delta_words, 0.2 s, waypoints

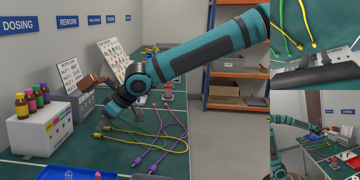R -116 368 742, -56 80 22, -35 0 -94, 34. Camera 422, 0 31 95, 100 1 0

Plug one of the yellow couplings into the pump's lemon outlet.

R left 5 down 12 away 2
